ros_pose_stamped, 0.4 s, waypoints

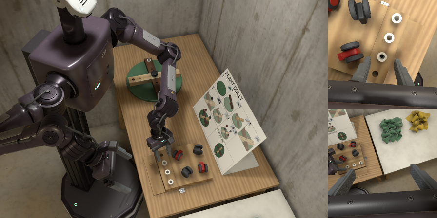R 391 -313 445, 60 24 -76, 41 -91 3, 110. L 409 -18 91, 27 -19 -94, -58 -81 0, 46. Base. Camera 650 -731 1393, -21 58 -79, 93 37 3
right_pose: {position: {x: 0.3905, y: -0.3130, z: 0.4447}, orientation: {x: -0.916, y: -0.200, z: -0.342, w: 0.058}}
right_gripper: {position: 0.1100}
left_pose: {position: {x: 0.4091, y: -0.0178, z: 0.0909}, orientation: {x: 0.939, y: -0.303, z: 0.158, w: 0.051}}
left_gripper: {position: 0.0462}
base: {forward: 0.0000, left: 0.0000, turn_left: 0.000}

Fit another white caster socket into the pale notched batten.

right_pose: {position: {x: 0.3904, y: -0.3137, z: 0.4445}, orientation: {x: -0.916, y: -0.199, z: -0.342, w: 0.058}}
left_pose: {position: {x: 0.4176, y: -0.0225, z: 0.0511}, orientation: {x: 0.940, y: -0.300, z: 0.155, w: 0.049}}
left_gripper: {position: 0.0342}
base: {forward: 0.0001, left: 0.0000, turn_left: 0.000}
